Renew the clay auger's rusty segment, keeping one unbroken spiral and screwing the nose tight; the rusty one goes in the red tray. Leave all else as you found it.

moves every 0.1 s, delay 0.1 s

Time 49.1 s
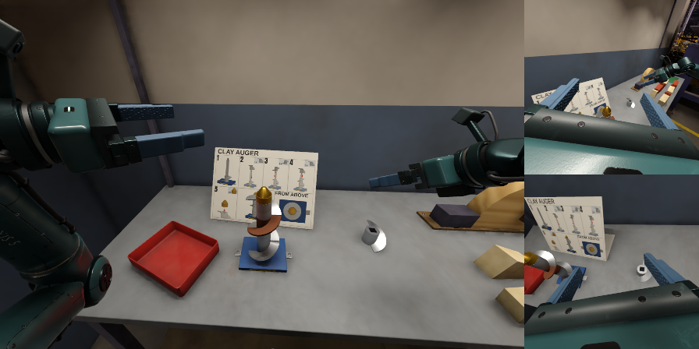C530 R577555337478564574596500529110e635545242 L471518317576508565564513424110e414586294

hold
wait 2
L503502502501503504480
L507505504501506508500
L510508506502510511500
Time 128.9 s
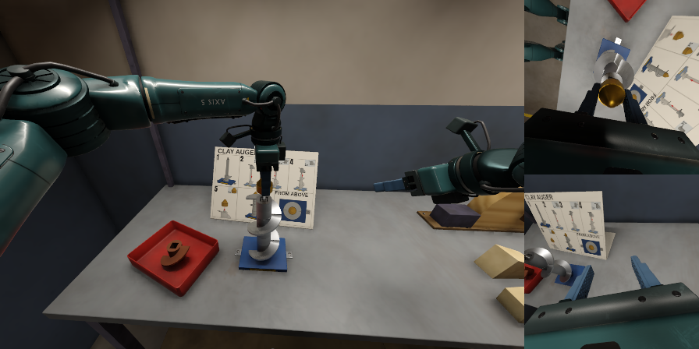C530 R576559337477564574596500530067e635539239 L502568343500600500492500600041e438512304

hold
L500499500
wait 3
L500500500
L500503500
L500505500
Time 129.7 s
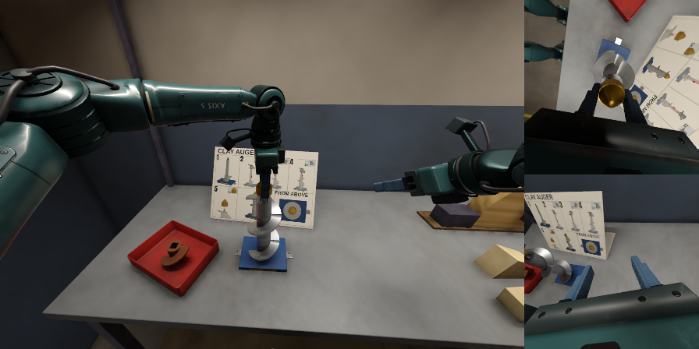C530 R576559337477564574596500530067e635539239 L502569343500600500492500600041e437512304

L499505500
L499505500
L500505500
L500505500
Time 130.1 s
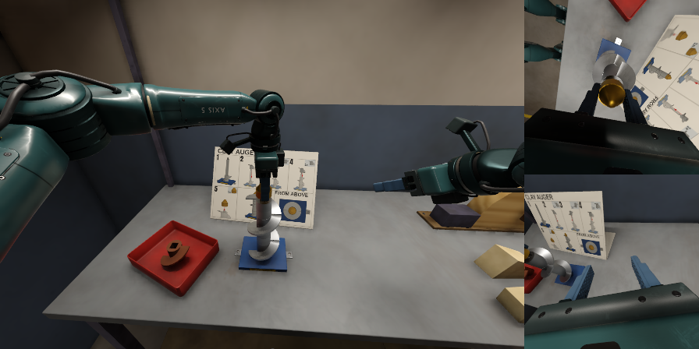C530 R576559337477564574596500530067e635539239 L502571343500600500492500600041e437513304

L500505500
L500504500
L500499500
hold
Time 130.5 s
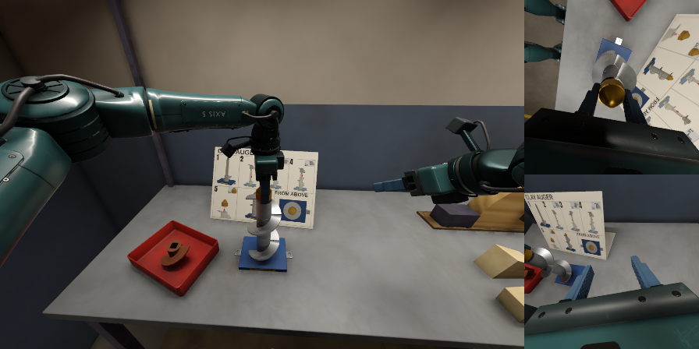C530 R576559337477564574596500530067e635539239 L502573343500600500492500600041e437514305

hold
hold
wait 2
L500500499500518500500
L500500499500537501500
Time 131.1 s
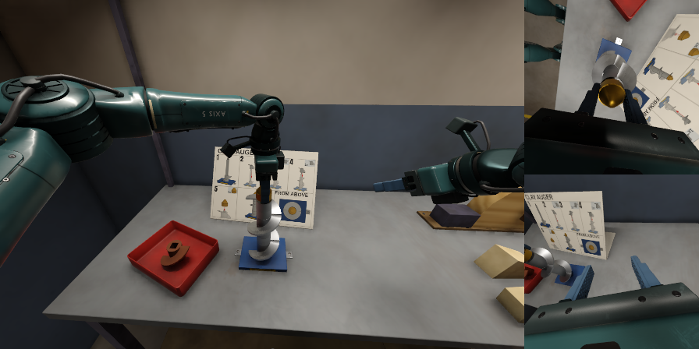C530 R576559337477564574596500530067e635539239 L502573343500600500494500600041e437514305

L500501500500550501500
L500501500500555501500
L500501500500557501500
L500501500500557501500
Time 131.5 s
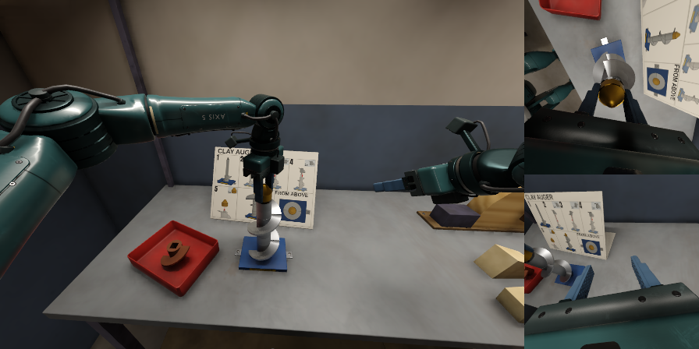C530 R576559337477564574596500530067e635539239 L502573343500600500562500579041e436517306

L500501500500557501500
L501501500500558501500
L501501500500558501500
L501501500500557502500
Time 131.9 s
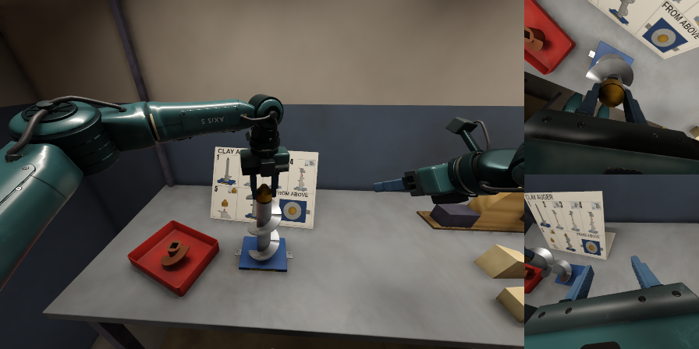C530 R576559337477564574596500530067e635539239 L502574343501600500600499508041e435521307

L501501500500557502500
L501501500500558502500
L501501500500558502500
L501500500500558502500
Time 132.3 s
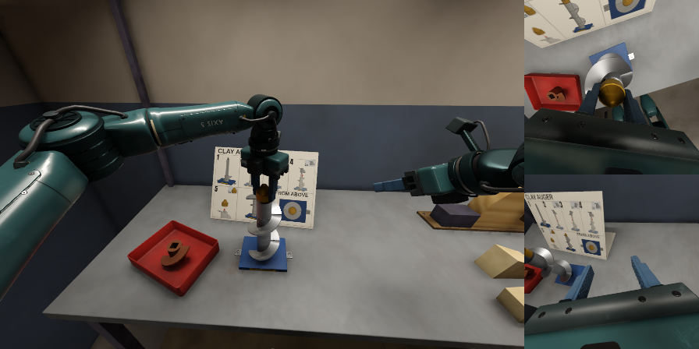C530 R576559337477564574596500530067e635539239 L502574343502600500573499432041e435524308

L501500500501558502500
L501500500501557502500e503501501
L502500500501557502500
L502500500501558502500
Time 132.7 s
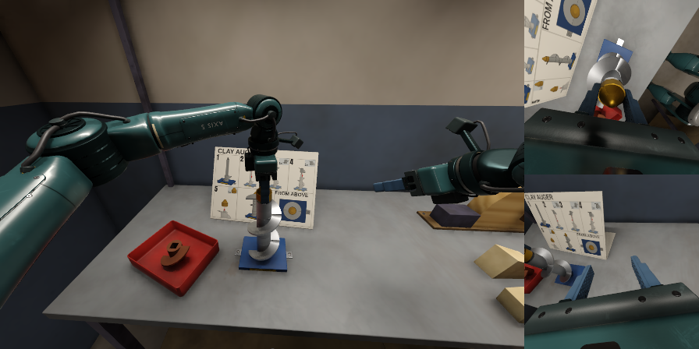C530 R576559337477564574596500530067e635539239 L502574343501600499500499400041e435526309

L502500499501558502500
L502500499501558501500
L502500499501558501500
L502500499501558501500
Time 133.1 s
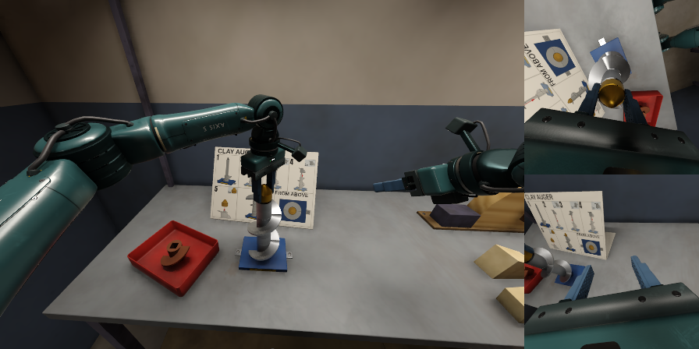C530 R576559337477564574596500530067e635539239 L502574343500600499434500425041e435528309

L501500499501558501500
L501501499500558501500
L501501499500557501500
L501501499500555501500
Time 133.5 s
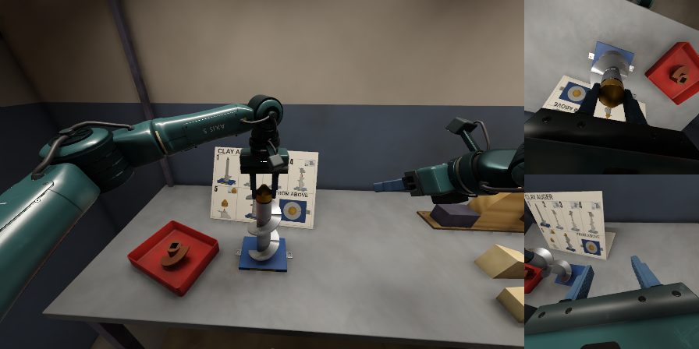C530 R576559337477564574596500530067e635539239 L502574343501600500400501498041e435530310

L501500499500546501500
L501500499501534501500
L501500499501519501500
hold
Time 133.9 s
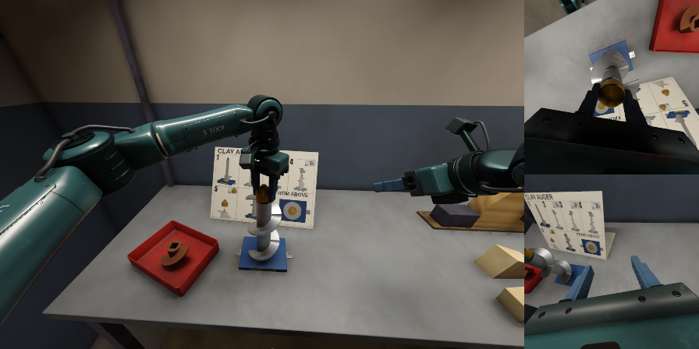C530 R576559337477564574596500530067e635539239 L502574343501600500420501560041e435532310

hold
hold
L500500499501500501512
L500498499501496501500
L500498499500481501500
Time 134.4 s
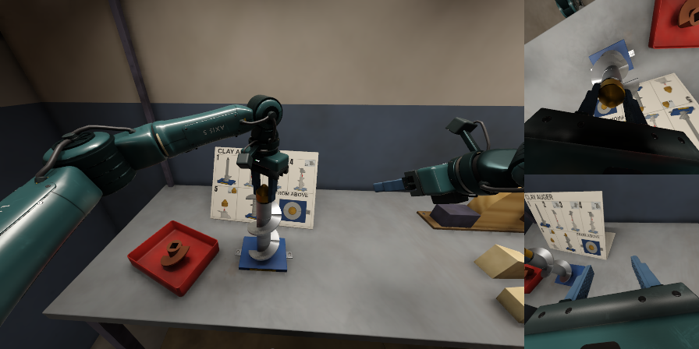C530 R576559337477564574596500530067e635539239 L502574343501600500424501565042e435532310

L500499500500464500500
L500500501500451500500e500492498
L500500500501445500500
L500499500501443500500
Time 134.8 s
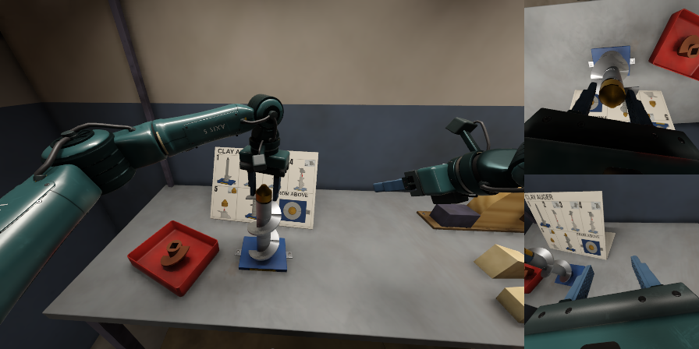C530 R576559337477564574596500530067e635539239 L502574343501600500406501535053e435530310

L500500500500443499500
L500500501500443499500
L499500500500443499500
L500500500501443499500
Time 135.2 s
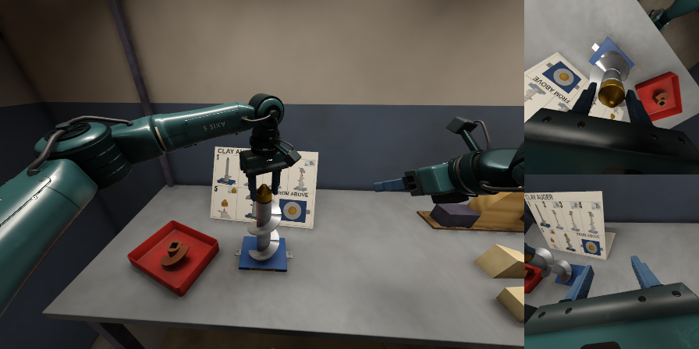C530 R576559337477564574596500530067e635539239 L502573343500600500415500447053e436528309

L500500500501442499500
L500500500500443499500
L500500500500443499500
L500500500500443499500
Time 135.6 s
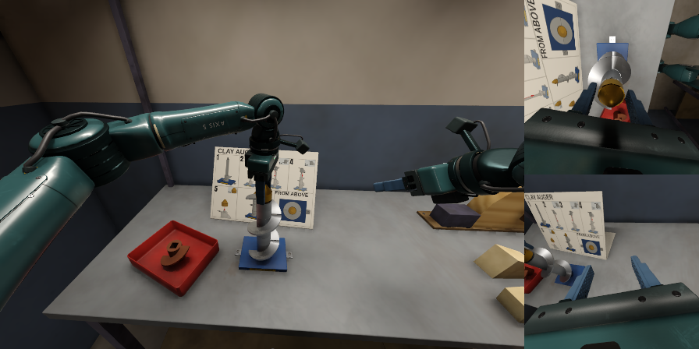C530 R576559337477564574596500530067e635539239 L502573343500600500472500404053e435526309

L500500500500443499500
L500500500500443499500e500492498
L500500500500442500500
L500500500501442500500
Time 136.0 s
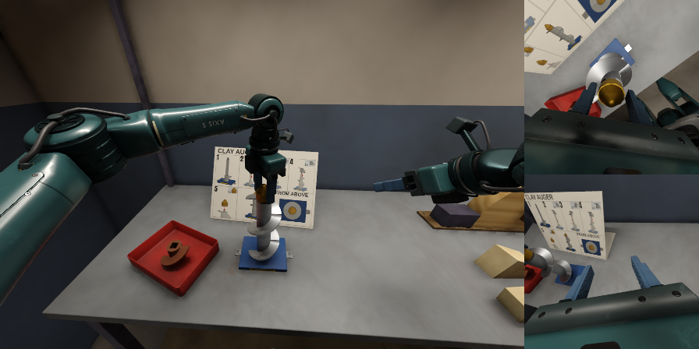C530 R576559337477564574596500530067e635539239 L502573343500600500560499420053e435524308

L500500500501443500500
L500500500500443499500
L500500500500443499500
L500500500500443499500
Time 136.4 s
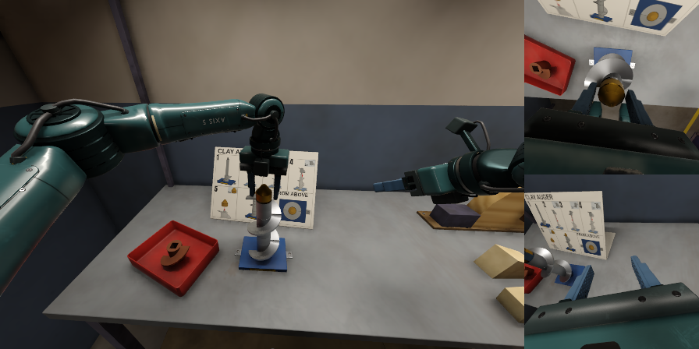C530 R576559337477564574596500530067e635539239 L502573343500600500599500489053e436522308

L500500500501443499500e500489496
L500500500501443499500
L499500500500443499500
L500500500500443499500
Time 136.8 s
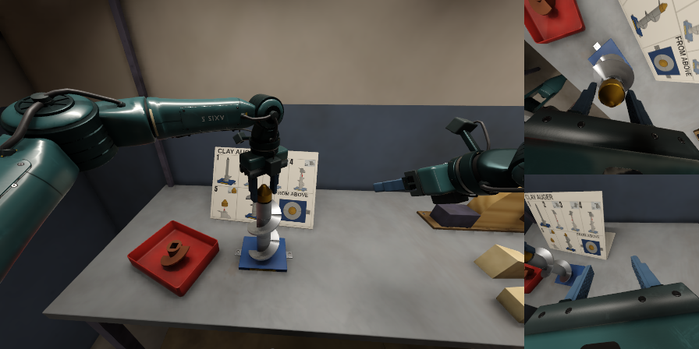C530 R576559337477564574596500530067e635539239 L502573343500600500575499566053e436518306

L500500500500444499500
L500499500500454500500
L500499500500466500482
L500500500500482500500
